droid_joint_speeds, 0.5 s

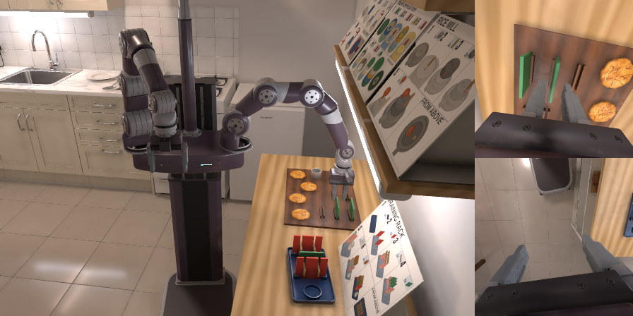R joints -27 7 5 114 0 54 27, 347 -38 389, 0 0 -100, 0 100 0, 94. L joints 84 44 33 75 0 27 85, 104 617 101, 0 0 -100, -18 -98 0, 30. Torso joints 832. Base. Camera 1459 144 998, -89 3 -46, 4 100 0

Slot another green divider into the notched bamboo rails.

[0.00, 0.00, 0.00, 0.00, 0.00, 0.00, 0.00, 0.00, 0.00, 0.05, 0.00, -0.03, 0.00, -0.02, 0.00, 0.68, 0.000, 0.000, 0.000, 0.000]
